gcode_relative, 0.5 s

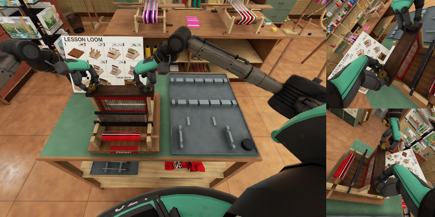R 479 -107 1041, 1 1 -100, 58 82 1, 0, tips 27 46 119, 23 55 125, 6 59 125, -10 43 56, -22 42 51. L 559 94 1040, 0 1 -100, -65 76 1, 16, tips 26 -32 124, 24 -66 125, 5 -59 124, -10 -43 56, -22 -41 51. Base. Head -20 51. Camera 82 -24 1427, 58 -22 -79, -35 -94 1

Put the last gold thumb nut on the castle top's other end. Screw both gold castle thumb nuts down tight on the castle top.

T1 G91 G1 X0.1 Y3.3 Z0.7 A0.4 B0.0 C0.1 S0.0
T1 M100 (thumb) 0.3 3.0 -0.5
T1 M100 (index) 0.3 -2.2 0.0
T1 M100 (middle) 0.0 -2.3 -0.2
T2 G91 G1 X0.3 Y0.5 Z0.0 A-0.1 B0.0 C2.6 S1.4
T2 M100 (thumb) -2.8 -0.4 -0.9
M100 (base) 0.0 -0.2 -0.1
